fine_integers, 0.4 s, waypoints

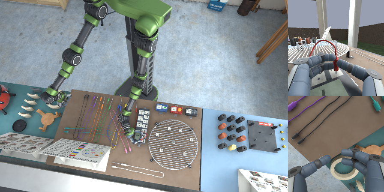R 661 -166 956, 0 0 -100, 100 0 0, 22, tips 0 -20 130, 12 19 131, -12 19 131. L 494 520 918, -13 99 4, 98 14 -11, 3, tips 0 10 126, 12 -9 129, -12 -10 131. Base. Camera 694 713 2389, -31 -26 -91, -64 77 0
66103,-16648,95557,-22201,-22204,37,2247,0,-2040,12964,1152,1917,13108,-1151,1917,13108,49364,51967,91797,-11362,-11580,-10440,292,0,1019,12623,1151,-945,12904,-1152,-1023,13056,0,0,0

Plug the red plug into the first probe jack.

66095,-16650,95571,-22207,-22208,22,2132,0,-1994,12981,1151,1975,13057,-1152,1975,13057,49210,51840,90797,-11304,-11508,-10458,0,0,170,12117,1151,-242,12509,-1151,-32,12502,17,-29,-8
